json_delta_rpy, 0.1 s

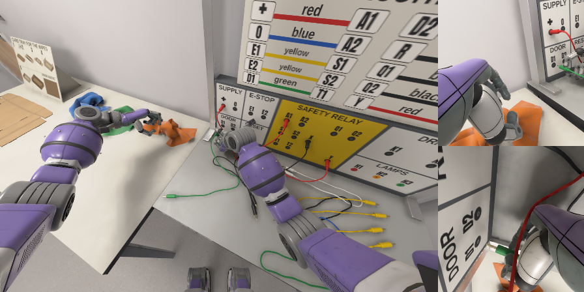R 587 14 879, 78 60 -18, -8 -19 -98, 1, tips 18 34 107, 19 55 109, 7 45 62, -10 43 55. L 580 258 915, 3 -55 -84, -76 53 -38, 11, tips 17 -29 107, 17 -66 108, 7 -44 74, -10 -40 66. Base. Head 0 52. Camera 137 0 1361, 62 0 -79, 0 -100 0

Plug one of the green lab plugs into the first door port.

{"right": {"position": {"x": 1.3, "y": -1.0, "z": -0.5}, "rotation": {"roll": 0.0, "pitch": 0.0, "yaw": 1.2}, "grip": 0.00}}
